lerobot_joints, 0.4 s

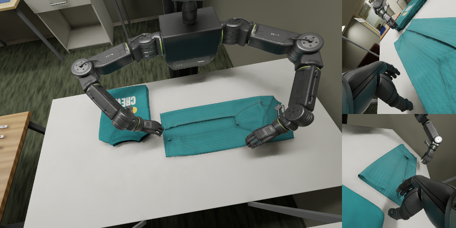R joints 97 74 -105 112 120 -59 -58, 426 -246 84, 0 -1 -100, 9 100 -1, 42, tips 13 12 105, 18 66 105, 3 66 105, -11 67 102, -23 68 92. L joints 100 52 -110 85 130 -53 -72, 560 220 87, 14 -1 -99, -8 100 -2, 68, tips 12 1 105, 18 -79 105, 3 -79 105, -11 -80 102, -23 -78 90. Torso joints 635. Base. Camera 723 -144 815, -45 0 -89, 15 99 -8
{"right_j1.pos": 97.4, "right_j2.pos": 74.4, "right_j3.pos": -105.0, "right_j4.pos": 112.0, "right_j5.pos": 119.7, "right_j6.pos": -58.7, "right_j7.pos": -58.2, "right_grip.pos": 52, "right_thumb_x.pos": 12.7, "right_thumb_y.pos": 12.1, "right_thumb_z.pos": 104.6, "right_index_x.pos": 17.9, "right_index_y.pos": 66.2, "right_index_z.pos": 105.2, "right_middle_x.pos": 3.0, "right_middle_y.pos": 66.5, "right_middle_z.pos": 105.3, "right_ring_x.pos": -10.6, "right_ring_y.pos": 66.5, "right_ring_z.pos": 102.4, "right_little_x.pos": -23.1, "right_little_y.pos": 68.4, "right_little_z.pos": 92.1, "left_j1.pos": 99.8, "left_j2.pos": 52.4, "left_j3.pos": -110.5, "left_j4.pos": 85.1, "left_j5.pos": 130.2, "left_j6.pos": -52.9, "left_j7.pos": -71.5, "left_grip.pos": 84, "left_thumb_x.pos": 12.4, "left_thumb_y.pos": 0.8, "left_thumb_z.pos": 104.6, "left_index_x.pos": 17.8, "left_index_y.pos": -79.2, "left_index_z.pos": 105.5, "left_middle_x.pos": 3.2, "left_middle_y.pos": -79.3, "left_middle_z.pos": 105.4, "left_ring_x.pos": -10.5, "left_ring_y.pos": -80.2, "left_ring_z.pos": 102.1, "left_little_x.pos": -22.7, "left_little_y.pos": -78.3, "left_little_z.pos": 90.4, "t1.pos": 635.1, "forward.pos": 0.0, "left.pos": 0.0, "turn_left.pos": 0.0}

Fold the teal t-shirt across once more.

{"right_j1.pos": 97.3, "right_j2.pos": 74.5, "right_j3.pos": -105.0, "right_j4.pos": 111.8, "right_j5.pos": 119.8, "right_j6.pos": -58.8, "right_j7.pos": -58.3, "right_grip.pos": 52, "right_thumb_x.pos": 12.8, "right_thumb_y.pos": 11.9, "right_thumb_z.pos": 104.6, "right_index_x.pos": 17.9, "right_index_y.pos": 66.2, "right_index_z.pos": 105.2, "right_middle_x.pos": 3.0, "right_middle_y.pos": 66.1, "right_middle_z.pos": 105.2, "right_ring_x.pos": -10.6, "right_ring_y.pos": 66.3, "right_ring_z.pos": 102.5, "right_little_x.pos": -23.0, "right_little_y.pos": 68.1, "right_little_z.pos": 92.1, "left_j1.pos": 99.9, "left_j2.pos": 52.3, "left_j3.pos": -110.5, "left_j4.pos": 85.1, "left_j5.pos": 130.1, "left_j6.pos": -52.9, "left_j7.pos": -71.4, "left_grip.pos": 84, "left_thumb_x.pos": 12.4, "left_thumb_y.pos": 0.8, "left_thumb_z.pos": 104.7, "left_index_x.pos": 17.8, "left_index_y.pos": -79.4, "left_index_z.pos": 105.4, "left_middle_x.pos": 3.2, "left_middle_y.pos": -79.5, "left_middle_z.pos": 105.4, "left_ring_x.pos": -10.5, "left_ring_y.pos": -79.7, "left_ring_z.pos": 102.0, "left_little_x.pos": -23.1, "left_little_y.pos": -80.2, "left_little_z.pos": 89.6, "t1.pos": 635.1, "forward.pos": 0.0, "left.pos": -0.3, "turn_left.pos": 0.0}
